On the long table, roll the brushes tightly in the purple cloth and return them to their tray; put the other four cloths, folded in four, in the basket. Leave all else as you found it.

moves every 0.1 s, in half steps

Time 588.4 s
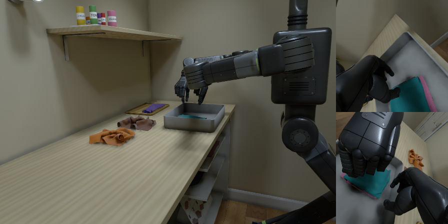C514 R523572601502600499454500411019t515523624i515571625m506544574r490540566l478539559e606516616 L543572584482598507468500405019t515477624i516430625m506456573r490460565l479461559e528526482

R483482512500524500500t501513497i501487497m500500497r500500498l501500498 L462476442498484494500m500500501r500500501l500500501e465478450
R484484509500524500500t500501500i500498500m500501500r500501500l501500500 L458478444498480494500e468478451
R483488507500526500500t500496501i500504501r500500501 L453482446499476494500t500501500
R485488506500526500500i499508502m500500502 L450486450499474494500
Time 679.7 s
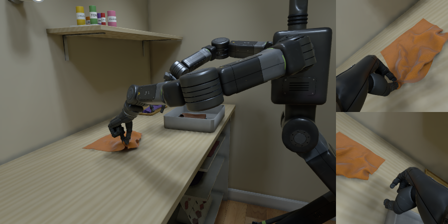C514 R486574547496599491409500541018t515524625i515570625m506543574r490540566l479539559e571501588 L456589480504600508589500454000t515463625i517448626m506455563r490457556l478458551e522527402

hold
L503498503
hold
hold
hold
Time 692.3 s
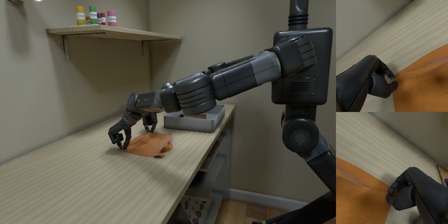C514 R476598542497600494412500547000t516537623i517552624m506543572r490540564l479539557e565531574 L452598489503600507593499464000t516461623i516446624m507455563r490457556l478458551e519533415

Rm500500497r500500497l501501498 Lt501485494i502514494
Rt501515495m500500497r500500497l500500498
Rm500500497r500500497l500500498
Ri502485494m500500497r500500497l500500498
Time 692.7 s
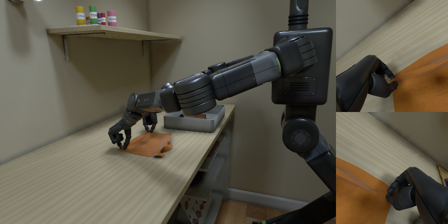C514 R476598542497600494412500547000t516538623i518552624m506543568r490540560l479539555e565531574 L452598489503600507593499464000t516461623i516446624m507455563r490457556l478458551e519533415

Rt501515494m500500497l500501498 Li503514494
Rt501515494m500500497r500501498l500501498
Ri495492496m500500497
Rm500501498r500501498l500501499
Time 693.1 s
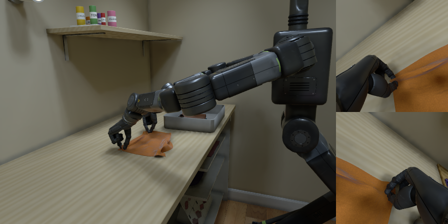C514 R476599542497600494412500547000t515542621i525546622m506544565r490540558l479540552e565532574 L452598489504600507593499464000t517461623i518446624m507455563r490457556l478458551e519533415

Ri496492496l500501499
Rt504509497i498489494m500501499r499501499
Rr499502499l500501499
R503504503i498489495
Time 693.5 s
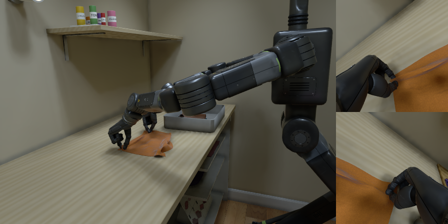C514 R476599542497600494412500547000t512546620i522546623m506545563r490541556l478541551e565532574 L452598489504600507593499464000t517461623i518446624m507455563r490457556l478458551e519533415

Ri497490495
Ri499490495
Rt507508497
hold
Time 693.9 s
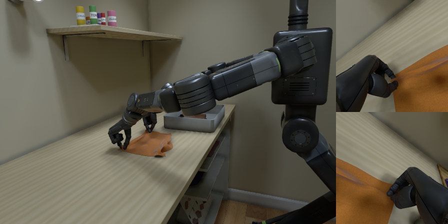C514 R476599542497600494412500547000t509547620i518544622m506545563r490543556l478542551e565532573 L452598489504600507593499464000t517461623i518446624m507455563r490457556l478458551e519533415

R504498505498500496500t508508498
R503490503498500494500
R500482504
R499476503499500498500i502490496
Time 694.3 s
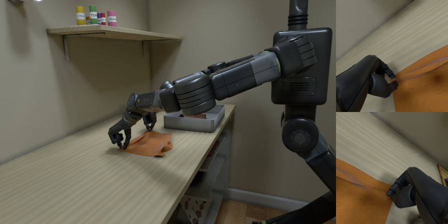C514 R476597542500600493412503547000t508547620i518544622m506545563r490543556l478542551e565531574 L452598489504600507593499464000t517461623i518446624m507455563r490457556l478458551e519533415

R499480503
Rt508509497i502490495
Rt508510497i502489495
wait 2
R500494500t508509497i501490495
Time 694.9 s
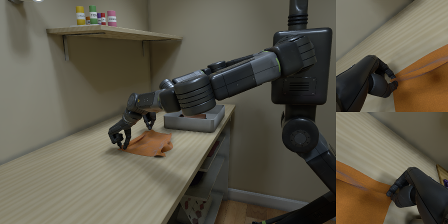C514 R475595542500600493412503547000t508547621i518543623m506545563r490543556l478542551e565530574 L452598489504600507593499464000t517461623i518446624m507455563r490457556l478458551e519532415

R498490501t508498500i500502499m500499503r500499502l500499501
R497490503t506482503i498521503m500499506r500498506l501499504
R497494503t504473503i498527503m500498508l501498508
Rt503474504i498525504m500499508l501498507
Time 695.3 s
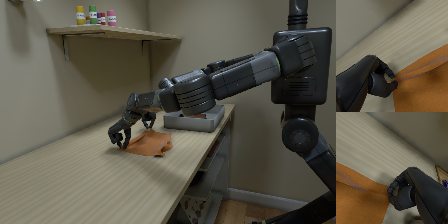C514 R475594543500600493412503547003t512533623i518559625m506543569r490541561l479540555e565529574 L452598489503600507593499464000t517461623i518446624m507455563r490457556l478458551e519532415

Rt502485501i498515501m500500506r500500502
Rm500501503r500500502
Rt502499500r500500502l500500501
Ri499501499r500500502
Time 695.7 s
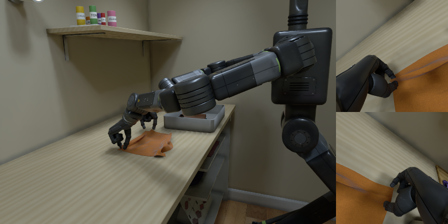C514 R474594542500600493412503547025t514519624i516574626m506543574r490540564l479539559e565529573 L452598489504600507593499464000t517461623i518446624m507455563r490457556l478458551e519532415

R504502500500498500500t501499500i499501499r500500502
R511508500500494500500r500500502
R513514501500492500500i500501500
R512516503498490501500
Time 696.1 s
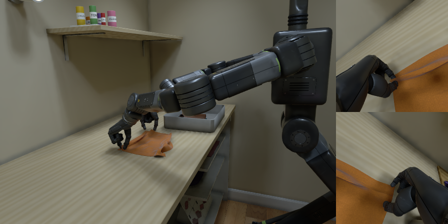C514 R476595542500600493410503544026t515518624i515575625m506543574r490540566l478539560e565530575 L452598489504600507593499464000t517461623i518446624m507455563r490457556l478458551e519532415

R510514502
R504512500500496500500
R502510499
R501510502
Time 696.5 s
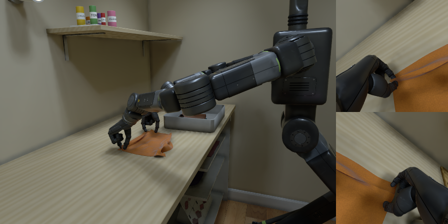C514 R477598542500600493409503541026t515518624i515575625m506543574r490540566l478539560e566531575 L452598489503600507593499464000t517461623i518446624m507455563r490457556l478458551e519532414

R503510501
R503508501500500500500
R504508500i500502501
hold
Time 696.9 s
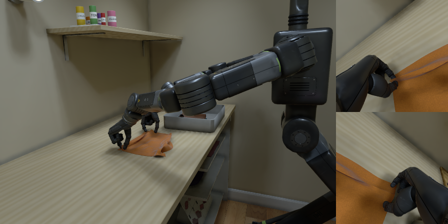C514 R476598542499600493409502541025t515518624i515573625m506543574r490540566l478539560e566532575 L452598489503600507593499464000t517461623i518446624m507455563r490457556l478458551e519533415

Ri500503501
Rt500502501i500499501
Rt500504500i500496500
Rt500505500i500496500
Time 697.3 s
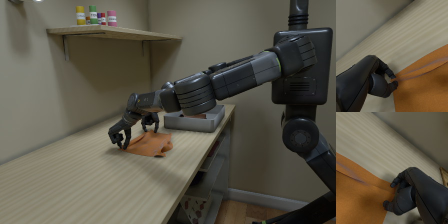C514 R476598542499600493409502541022t515520624i515573625m506543574r490540566l478539560e566532575 L452598489503600507593499464000t517461623i518446624m507455563r490457556l478458551e519533415

Rt500505500i500495500
Rt500504500
Rt500504500i500495500
Rt500504500i500494500
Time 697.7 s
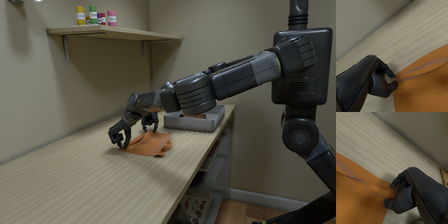C514 R476598543499600493409502541017t515525624i515571626m506543574r490540566l478539560e566532575 L452598489503600507593499464000t517461623i518446624m507455563r490457556l478458551e519533415

Rt499504500i500494500
Rt499504500i500493500
R506510499t500504500i501493500
Rt500504500i501492499
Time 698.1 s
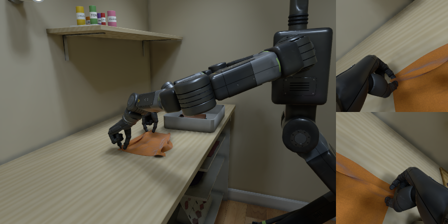C514 R476598543499600493409502541009t515530624i515566626m506543574r490540566l478539560e566532575 L452598489503600507593499464000t517461623i518446624m507455563r490457556l478458551e519533415

Rt500504500i501491499
Rt500504500
Rt500505500i501494500
Rt500505500i500499500
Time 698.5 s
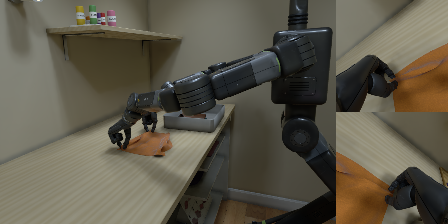C514 R476598543499600493409502541004t515533625i516560626m506543574r490540566l478539560e566532575 L452598489503600507593499464000t517461623i518446624m507455563r490457556l478458551e519533415

Rt500506499
Rt500508499
hold
Rt500507499
Rt499507499
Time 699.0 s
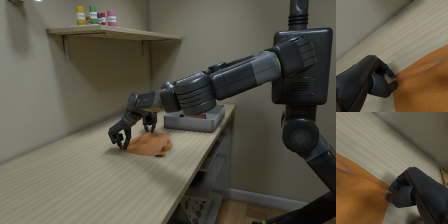C514 R476598542499600493409502541000t516538625i515561626m506544574r490540566l478539560e566532575 L452598489503600507593499464000t517461623i518446624m507455563r490457556l478458551e519533415

Rt499507499
hold
Rt499506499
Rt500503499i501496499
Rt500509497i502489497m500500499r500500499l501500499
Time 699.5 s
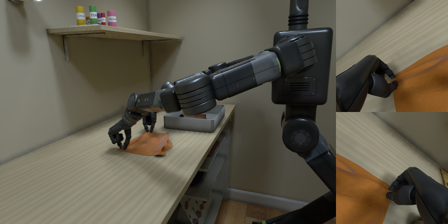C514 R476598542499600493409502541000t516542625i515561626m506544574r490540566l478539560e566532575 L452598489503600507593499464000t517461623i518446624m507455563r490457556l478458551e519533415

Rt501516493i503481493m500500497r500500497l501500497
Rt501520491i504478491
Rm500500497r500500497l501500497
Rm500500497r500500497l501500498
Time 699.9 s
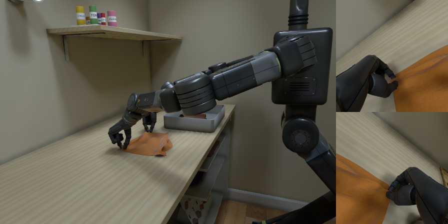C514 R476598543499600493409502541000t517544624i517559625m506544572r490540563l479539557e566532575 L452598489503600507593499464000t517461623i518446624m507455563r490457556l478458551e519533415

Rm500500497l500500498
Rm500500497r500500497l500500498
Rm500500497l500500498
Rm500500497r500501497l500501498
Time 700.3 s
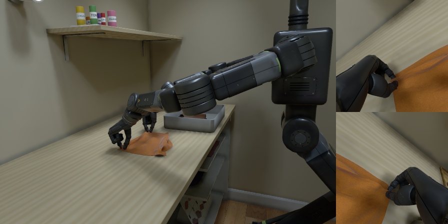C514 R476598543499600493409502541000t518544624i518559626m506544567r490540560l479539554e566532575 L452598489503600507593499464000t517461623i518446624m507455563r490457556l478458551e519533415

Rm500500497l500501498
R506500498m500500497r500501498l500501498 L506498498
R507486497500498500500m500501498r500501498 L510482498
R510470498m500501498l500501499e502480514 L514468496498502501500
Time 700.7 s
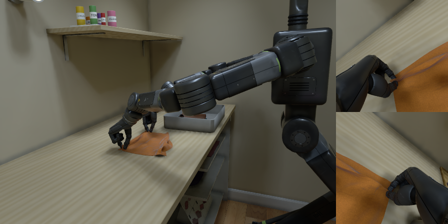C514 R477598542500600493409503541000t518544624i519559625m506544564r490541557l478541552e567531576 L452598489504600507593499464000t517461623i518446624m507455563r490457556l478458551e519532414

R511458500501498502500r500501499e501474517 L516456497
R513452499r499502499 L521454498501502502500
R514454496501498502500 L521454498
R512452497502498504500 L519452498
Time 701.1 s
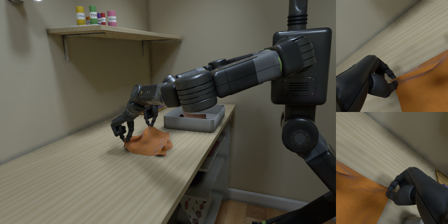C514 R479589542499600494408501539000t518544624i519558625m506545563r490543556l478541551e567526580 L455589488503600507593500463000t517461623i518446624m507455563r490457556l478458551e519529409

R515452495 L518452497501502502500
R517450495502500504500 L522450495
R521448493502500504500 L523450492502500504500
R525448491500500504500e505472517 L525448491e505476476
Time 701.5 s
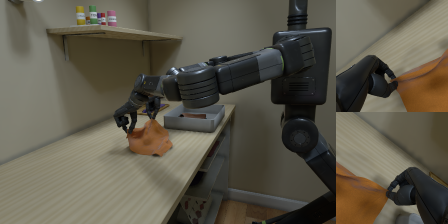C514 R482579540496600495408498539000t518544624i519558625m506545563r489543556l478542551e569522584 L459580487501600508593502462000t517461623i518446624m507455563r490457556l478458551e520525405

R525446491500500504500 L526446491502500504500e507474475
R526446491502500504500 L528442490502500504500
R529442487502500504500 L530442489502500504500
R532444488502500504500 L531444486502500504500
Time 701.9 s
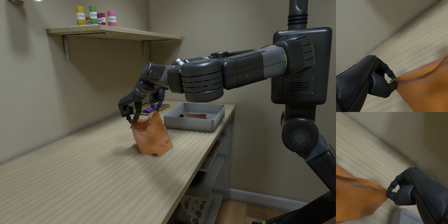C514 R486568538493600496408495539000t518544624i519558625m506545563r489543556l478542551e570516587 L464569484498600509593505462000t517461623i518446624m507455563r490457556l478458551e522520399

R535444485502500504500 L534444488502500504500
R539446485502500504500 L537444486500500504500
R541446484502500504500 L541444484500500504500
R543448484502500504500e507470510 L545446483502500504500
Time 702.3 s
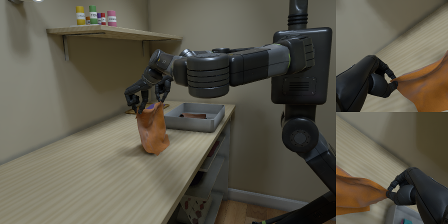C514 R494557535490599497408492539000t518544624i519558625m506545563r489543556l478542551e572512590 L471558481495599509592508463000t517461623i518446624m507455563r490457556l478458551e525517394

R544450481 L546448480502500504500
R546452480501500502500 L546450480
R546452480501500502500 L547454482501500502500
R545456483501500502500 L545456483501500502500
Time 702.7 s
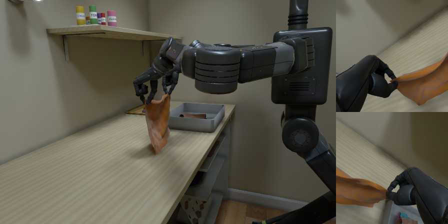C514 R502548531488599498408489539000t518544624i519558625m506545563r489543556l478542551e573506591 L480548477493599511592511463000t517461623i518446624m507455563r490457556l478458551e529513388

R545460483501500502500 L545458483501500502500
R547464482 L547462482
R546466480e498476496 L547466482
R544470481e498476496 L547470482e520482476
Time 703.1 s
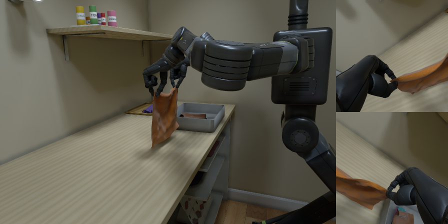C514 R511540527486599498409488539000t518544624i519558625m506545563r489543556l478542551e573502591 L489540473492599511592512463000t517461623i518446624m507455563r490457556l478458551e532511383

R544476481e498482494 L545474483
R542476482e498484494 L542474482
R543480484e497486493 L541480484499500498500
R539478485 L539478485
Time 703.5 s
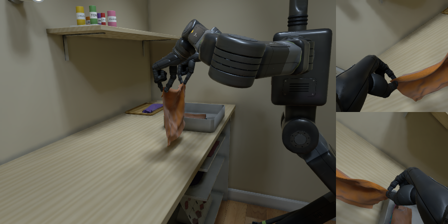C514 R519536523487599498409488539000t518544624i519558625m506545563r489543556l478542551e573499590 L497536470492599511592512463000t517461623i518446624m507455563r490457556l478458551e536508379

R537480486499500498500 L539480485
R537482486e498476490 L537482486499500498500
R537480484e500462491 L536480487
R528486490e503462492 L528486490e512490493
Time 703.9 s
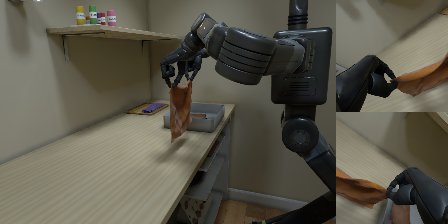C514 R526533521487599498409489539000t518544624i519558625m506545563r489543556l478542551e573494589 L504533467493599511592511463000t517461623i518446624m507455563r490457556l478458551e540506376

R515492495 L517492495e507496497
L506498499e502502499
Le500504500
hold
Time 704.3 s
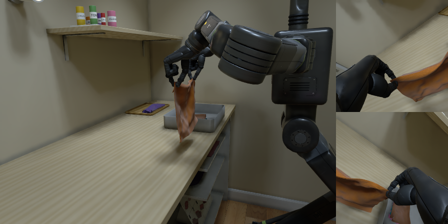C514 R528531519487599498408489539000t518544624i519558625m506545563r489543556l478542551e573491589 L506531466493599511592511463000t517461623i518446624m507455563r490457556l478458551e540506375

hold
hold
hold
hold
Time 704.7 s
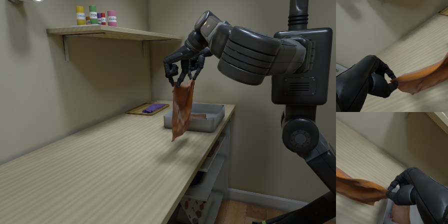C514 R528531519487599498408489539000t518544624i519558625m506545563r489543556l478542551e573491589 L506531465493599511592511463000t517461623i518446624m507455563r490457556l478458551e540506375

hold
hold
hold
hold
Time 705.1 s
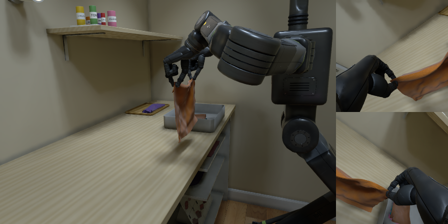C514 R528531519487599498408489539000t518544624i519558625m506545563r489543556l478542551e573491589 L506531466493599511592511463000t517461623i518446624m507455563r490457556l478458551e540506375

hold
hold
hold
hold
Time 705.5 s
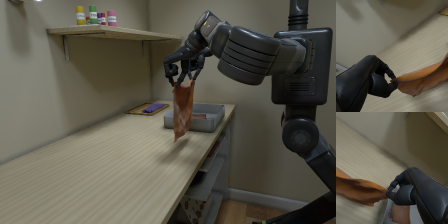C514 R528531519487599498408489539000t518544624i519558625m506545563r489543556l478542551e573491589 L506531466493599511592511463000t517461623i518446624m507455563r490457556l478458551e540506375

hold
hold
hold
hold
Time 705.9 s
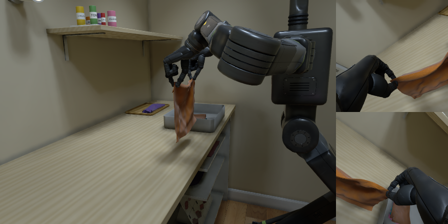C514 R528531519487599498408489539000t518544624i519558625m506545563r489543556l478542551e573491589 L506531466493599511592511463000t517461623i518446624m507455563r490457556l478458551e540506375

hold
hold
hold
hold
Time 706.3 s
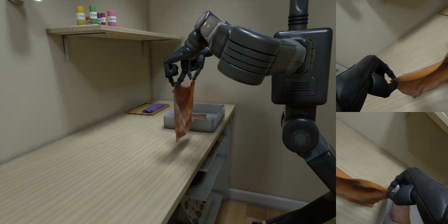C514 R528531519487599498408489539000t518544624i519558625m506545563r489543556l478542551e573491589 L506531466493599511592511463000t517461623i518446624m507455563r490457556l478458551e540506375

hold
hold
hold
hold
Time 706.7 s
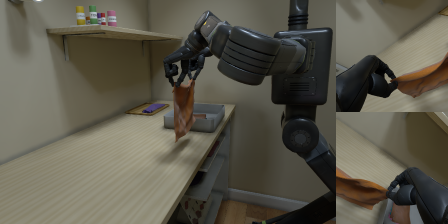C514 R528531519487599498408489539000t518544624i519558625m506545563r489543556l478542551e573491589 L506531466493599511592511463000t517461623i518446624m507455563r490457556l478458551e540506375

hold
hold
hold
hold
